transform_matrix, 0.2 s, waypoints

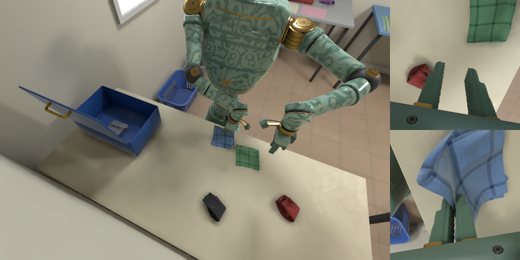R 299 87 71, 3 -21 -98, 99 11 1, 5. L 451 318 293, 8 0 -100, -100 0 -8, 27. Base. Camera 924 165 960, -51 -23 -83, -42 91 1
right matrix: -0.104 0.994 0.028 0.299 0.973 0.107 -0.206 0.087 -0.207 0.006 -0.978 0.071; gripper: 0.005
left matrix: 0.004 -0.997 0.082 0.451 -1.000 -0.004 -0.004 0.318 0.004 -0.082 -0.997 0.293; gripper: 0.027
base: 0.000 0.000 0.000

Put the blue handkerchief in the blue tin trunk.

right matrix: -0.103 0.994 0.028 0.312 0.972 0.107 -0.207 0.088 -0.209 0.006 -0.978 0.089; gripper: 0.007
left matrix: 0.003 -0.997 0.082 0.451 -1.000 -0.004 -0.004 0.318 0.004 -0.082 -0.997 0.293
